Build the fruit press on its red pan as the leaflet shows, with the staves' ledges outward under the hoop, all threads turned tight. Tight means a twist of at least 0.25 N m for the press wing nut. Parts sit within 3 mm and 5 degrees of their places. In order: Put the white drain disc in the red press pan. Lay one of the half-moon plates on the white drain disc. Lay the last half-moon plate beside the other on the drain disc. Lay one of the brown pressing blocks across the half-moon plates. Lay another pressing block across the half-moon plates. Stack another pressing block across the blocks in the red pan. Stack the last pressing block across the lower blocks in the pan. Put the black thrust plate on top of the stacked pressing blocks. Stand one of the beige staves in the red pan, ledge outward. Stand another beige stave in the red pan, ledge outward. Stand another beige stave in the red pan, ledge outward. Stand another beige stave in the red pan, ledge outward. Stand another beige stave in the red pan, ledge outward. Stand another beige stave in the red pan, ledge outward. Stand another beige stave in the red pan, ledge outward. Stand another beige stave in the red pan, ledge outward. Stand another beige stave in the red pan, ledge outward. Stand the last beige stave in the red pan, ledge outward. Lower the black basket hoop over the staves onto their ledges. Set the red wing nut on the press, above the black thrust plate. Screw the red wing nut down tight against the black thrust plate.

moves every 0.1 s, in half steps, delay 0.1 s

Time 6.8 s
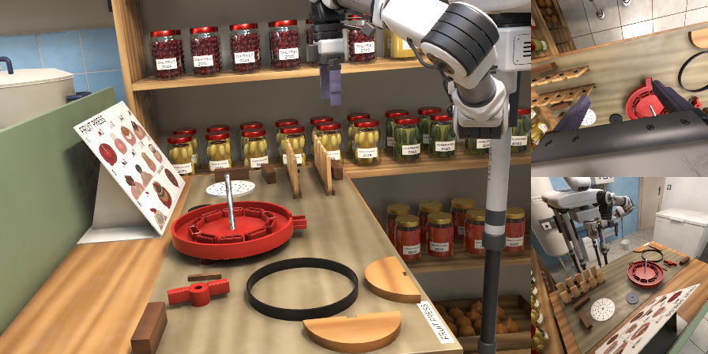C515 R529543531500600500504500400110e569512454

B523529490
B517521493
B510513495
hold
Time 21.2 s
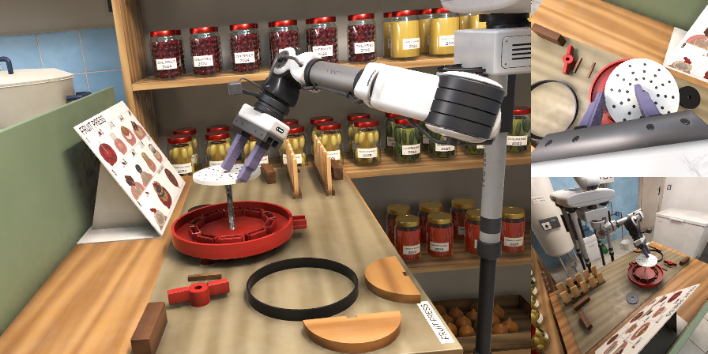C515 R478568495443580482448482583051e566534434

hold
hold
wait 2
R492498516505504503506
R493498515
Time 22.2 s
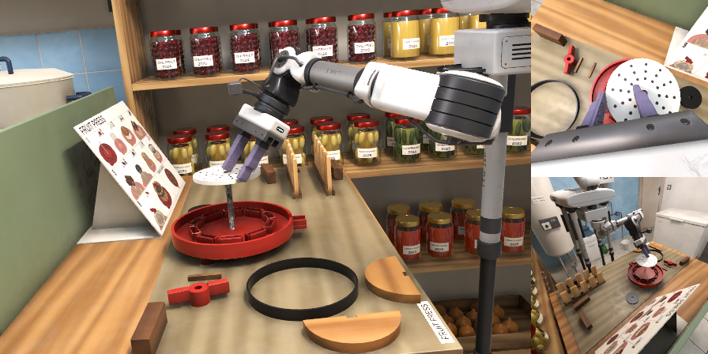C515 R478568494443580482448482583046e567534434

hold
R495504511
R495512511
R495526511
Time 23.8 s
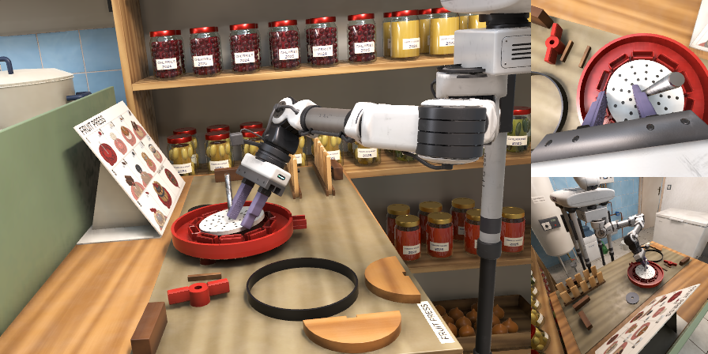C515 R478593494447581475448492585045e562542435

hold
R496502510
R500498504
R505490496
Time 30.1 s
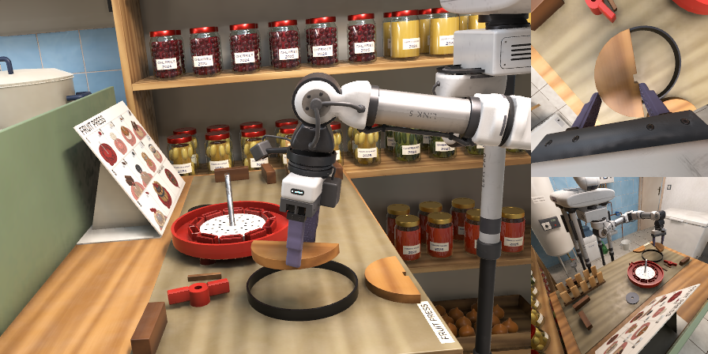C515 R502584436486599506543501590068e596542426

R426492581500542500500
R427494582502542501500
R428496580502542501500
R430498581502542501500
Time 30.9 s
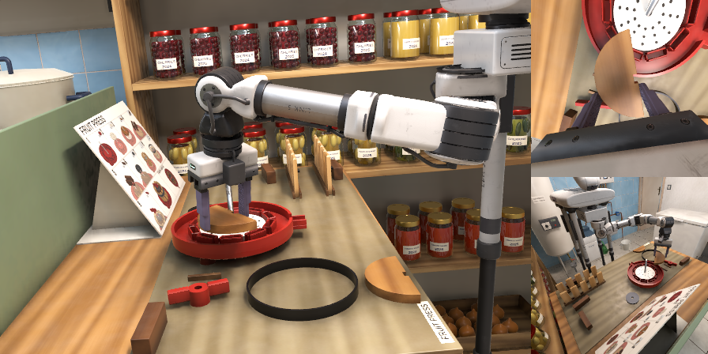C515 R471582471493599514587499549068e558542437

R442510589502540504500
R456516586502534504500
R472520579503526502500
R499520558502514501500
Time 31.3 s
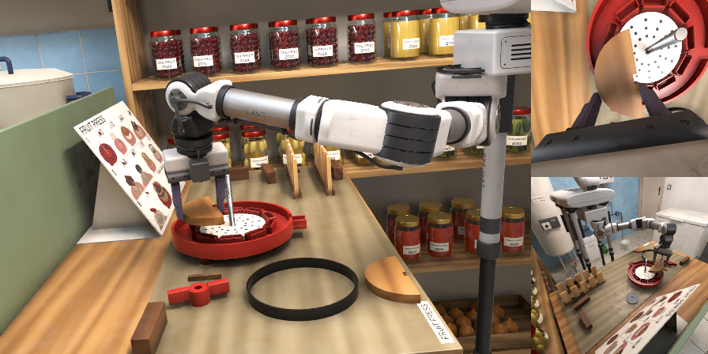C515 R461585489495598518597500524068e545544445

R518518535
R518510513
R507504504
hold
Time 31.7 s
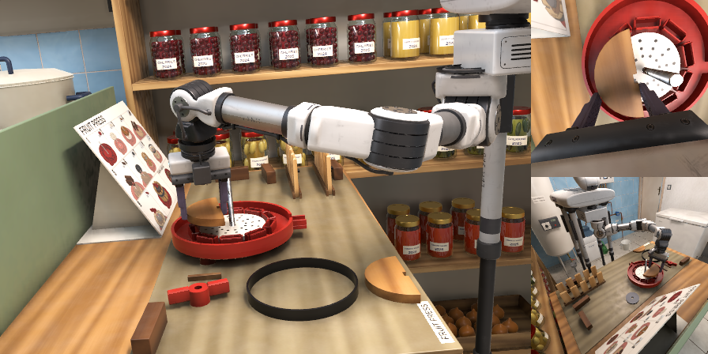C515 R463588496496598518598501520068e545546445

hold
hold
hold
hold
R513506506499500497500
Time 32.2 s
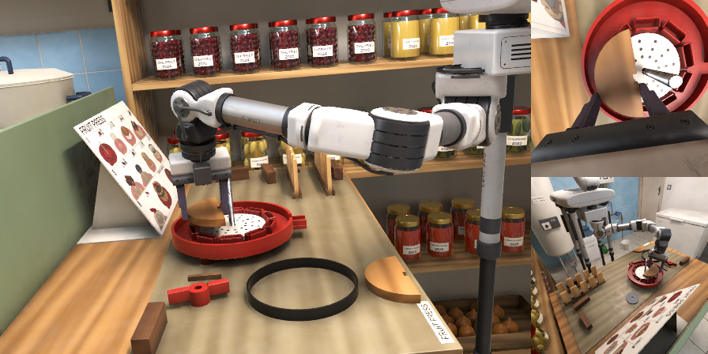C515 R462588496496598518598500520068e545546445

R521512511500500493500
R521516508500500493500
R514514504501500494500
R511512502
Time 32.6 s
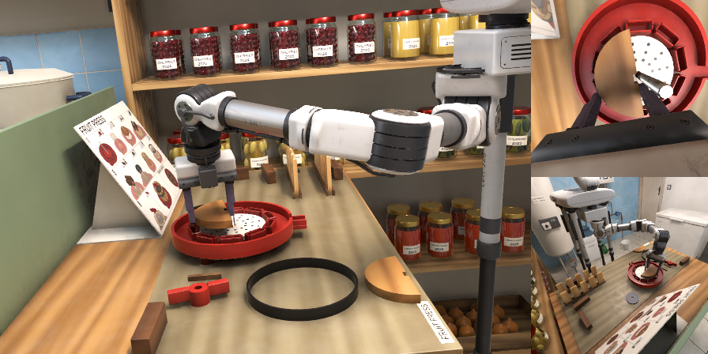C515 R466591498500598518598496520068e545547444

R506512501500500496500
R502514501501500494500
R500514500
R500510500500500500500
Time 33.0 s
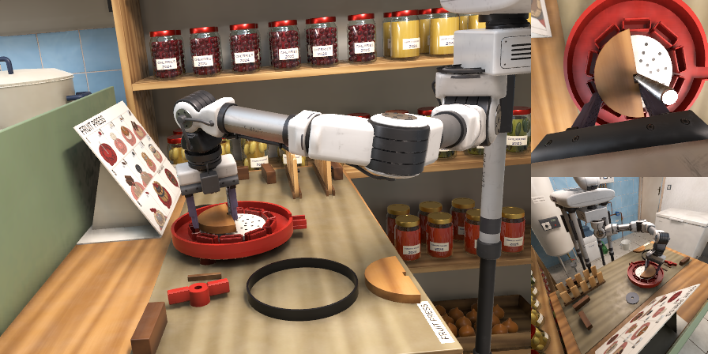C515 R467594498503598519598493520068e545548445

R500506500499500506500
R499504502498504511500
R496504502498510511500
R495502504500516504500
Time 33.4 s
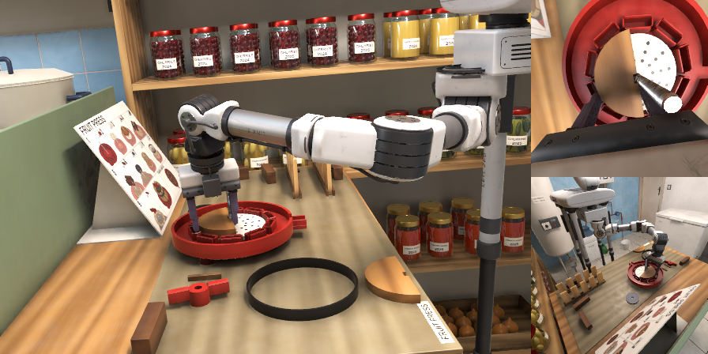C515 R467595498498598518599499517068e546549444

R495502504501520503500
R495500504500518500500
R495500504500514500500
hold
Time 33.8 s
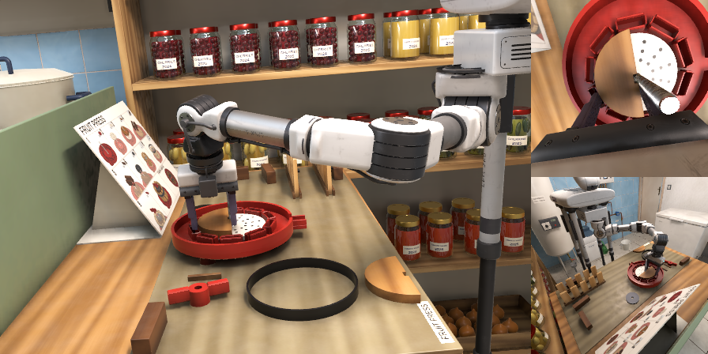C515 R466595499501598519600498505068e545549445

R497500501499504502500
R497500501499502502500
hold
R498500499499502502510
R498500499499500502508
hold
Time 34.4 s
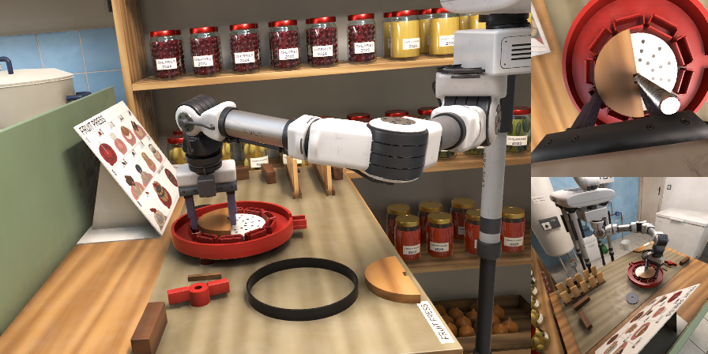C515 R466595499500598518600499503068e545549445

R498500499500500500500
hold
hold
hold
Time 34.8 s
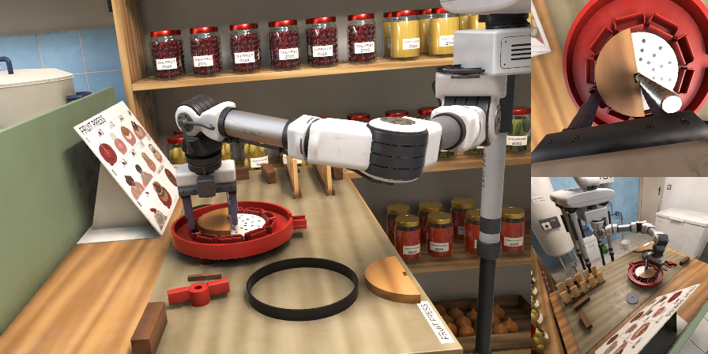C515 R466595499500598518600499503076e545549445

hold
R506478494
R515458488498498499500
R530462479497482498500
R543480473494464494500
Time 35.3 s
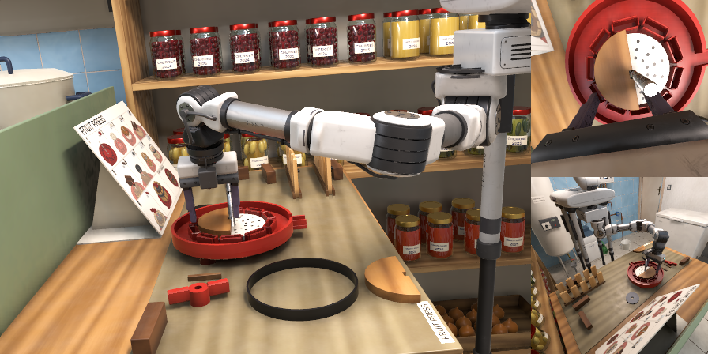C515 R469589497500599517600499508076e547546443

R552492466494444491500
R556496464493432489500
R558498463492426490500
R557500465492426490500e554482475
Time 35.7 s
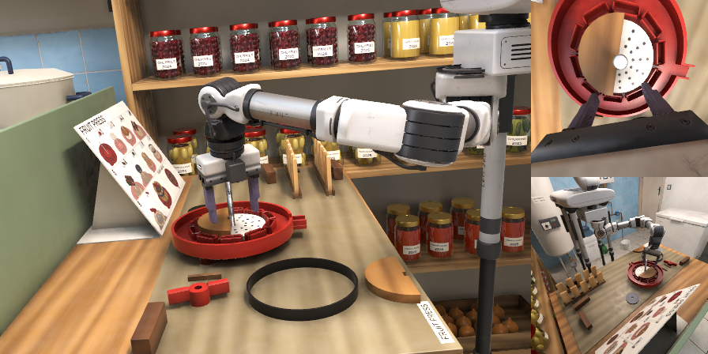C515 R480588489500599512585494552076e558541437

R557502465491424492500e554480477
R557504462491424492500e555478480
R558504463490424494500
R558504463492424495500
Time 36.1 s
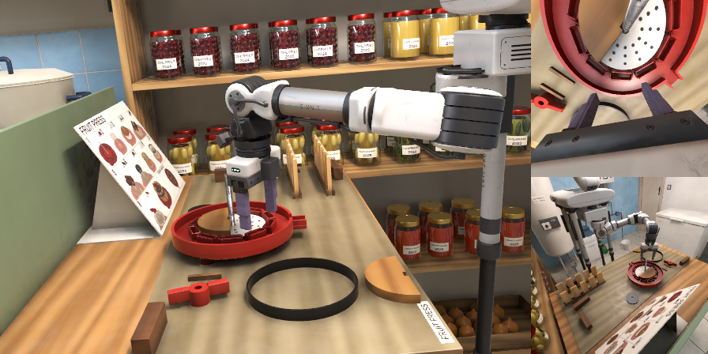C515 R493589482500600505545496589076e570537432

R557504465490424496500
R557506465492424497500
R557506465491424499500
R557506462490422501500
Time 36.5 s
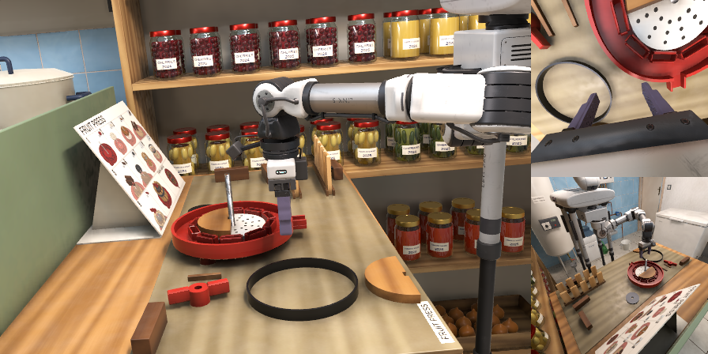C515 R505590474500600499491501600076e584531430

R557508462492422502500
R558508463491424504500e565480498
R557508465491424504500
R557508465491424506500e562488503
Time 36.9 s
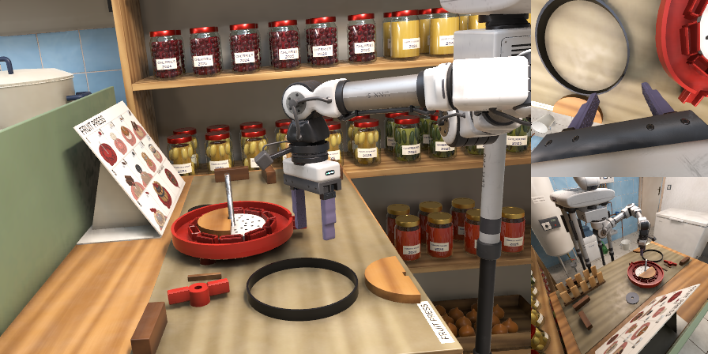C515 R517591466500600492439506579076e597526430

R556510464490424508500e563512497
R556512464490424508500e563516497
R556512464492426509500
R555512466492430509500
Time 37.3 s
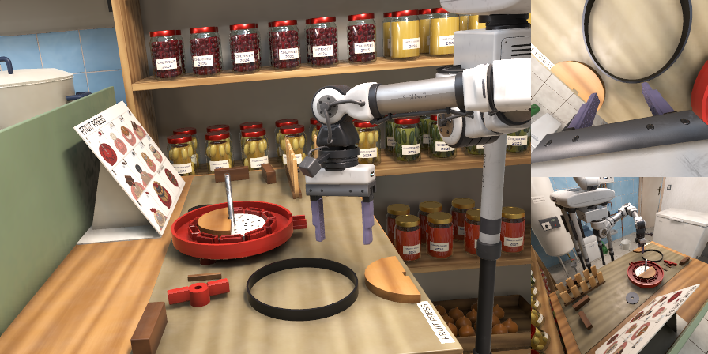C515 R529594459500599485407505535076e611527430

R550514470492438509500
R546516472493452507500
R538520477497472505500
R532522480499488502500
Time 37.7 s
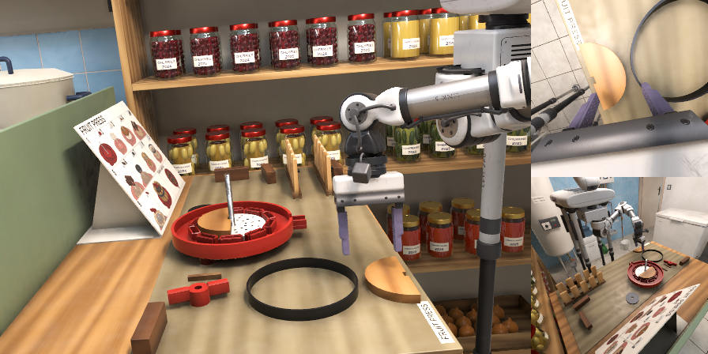C515 R538597453500598481400500501076e623525433

R521516489
hold
hold
hold
hold
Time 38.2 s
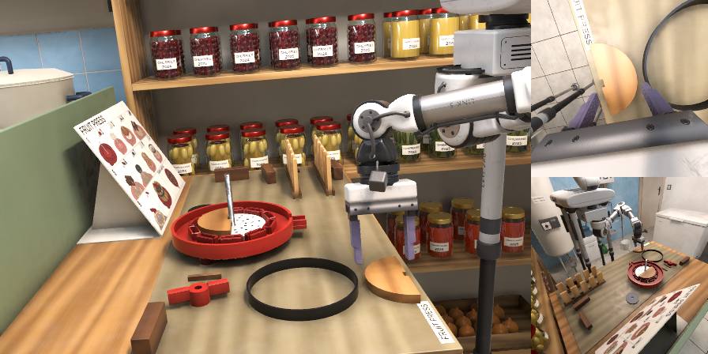C515 R541599451500598481400500499076e625526433

hold
hold
R500500500500500500497
hold
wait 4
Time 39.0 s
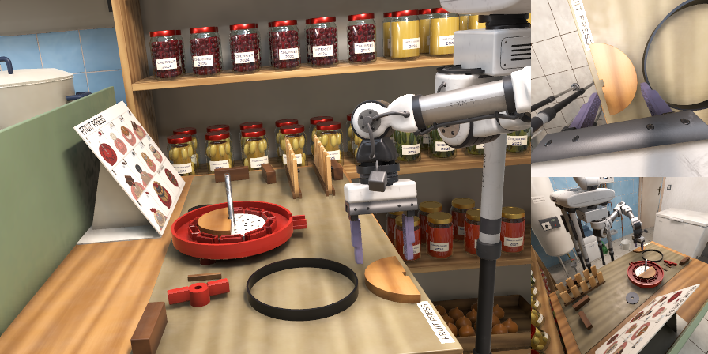C515 R541599451500598481400500499073e625526433

hold
R499504502
R497506505500498500500
R497510508
R499514506
R501522503
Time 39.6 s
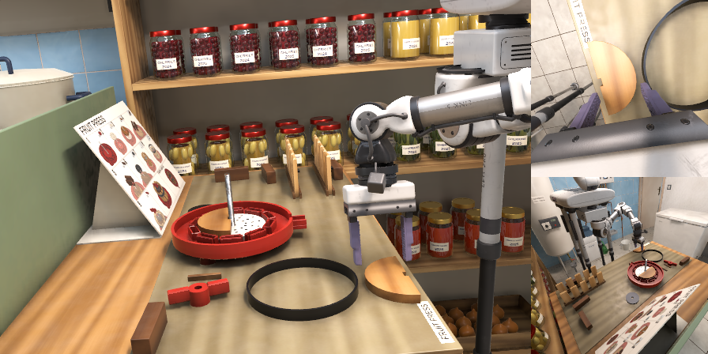C515 R541601452500598481400500498073e624527432

R500526500
R500518500
hold
R500500500
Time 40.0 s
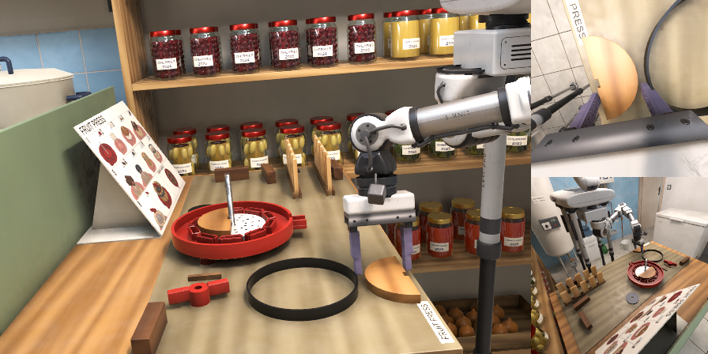C515 R541605453500598481400500498073e623529432

R500500500500500500460
R500500500500500500460
R500500500500500500460
R500500500500500500460
R500500500500500500490
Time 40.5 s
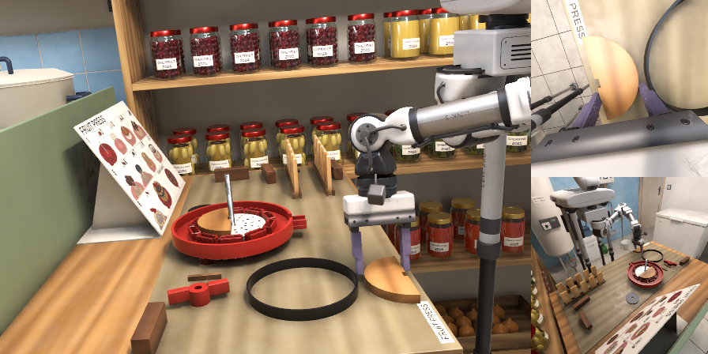C515 R541605453500598481400500498066e623529432

R500500500500500500490
R500500500500500500490
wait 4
R499474502
R495448504500504500500
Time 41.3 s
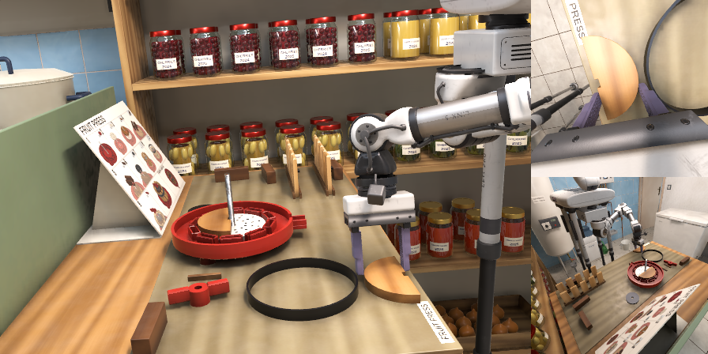C515 R541604453501598481400500498066e623528432

R488442511502522497500
R480452521505542492500
R473460528506560490500
R468468532509570489500e464512487
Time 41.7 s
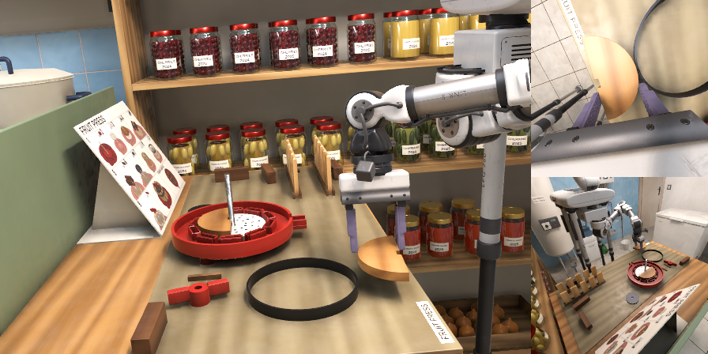C515 R537593456500599483402504519066e620524432

R464472534511574490500
R463476536510574492500
R462480538509574494500
R462482538509574494500
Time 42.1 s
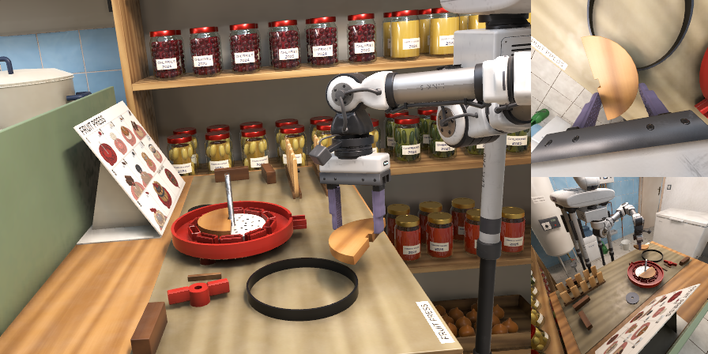C515 R530587463500599490426507567066e611528430

R459484538509574494500
R459486538509576496500
R459486538510576499500
R459488538510576499500
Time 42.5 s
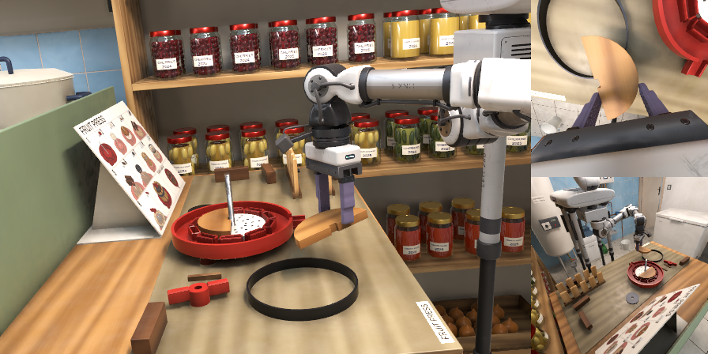C515 R522584472500600497473503596066e599532428

R459490538509574501500
R458492537509574501500
R458494537508576503500
R458496537508576505500
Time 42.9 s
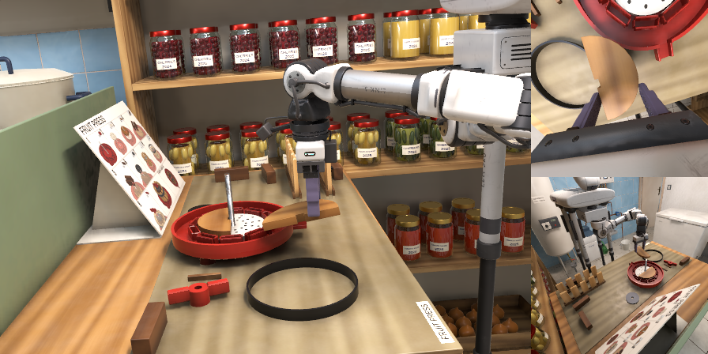C515 R513582479500600503526497596066e586537428

R458496537510574506500
R456498536510574506500
R456502536509576508500
R454504535508576510500
